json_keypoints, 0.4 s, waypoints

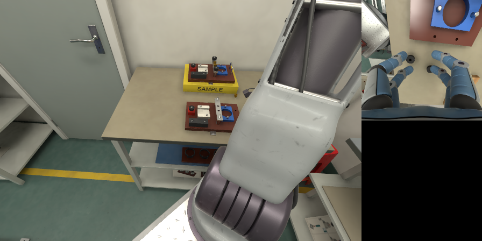R 443 -385 75, 1 -1 -100, 82 -57 1, 49, tips 18 -37 147, 18 28 147, -18 27 147, -18 -28 147. Base. Camera 287 141 543, 53 -42 -74, -63 -78 0
{"arm": {"points": [441.1, -384.0, 195.3, 414.0, -365.1, 74.9, 471.1, -404.3, 75.8], "thumb": [18.3, -37.0, 146.8], "index": [18.4, 28.3, 147.1], "middle": [-18.4, 27.3, 146.8], "ring": [-18.4, -27.7, 146.8]}, "base": [0.0, 0.0, 0.000]}

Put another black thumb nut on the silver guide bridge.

{"arm": {"points": [403.2, -399.6, 171.8, 378.1, -398.6, 51.6, 430.0, -402.7, 52.0], "thumb": [18.3, -26.3, 145.8], "index": [18.4, 17.9, 145.0], "middle": [-18.4, 17.8, 144.8], "ring": [-18.4, -17.9, 144.8]}, "base": [0.0, 0.1, 0.000]}
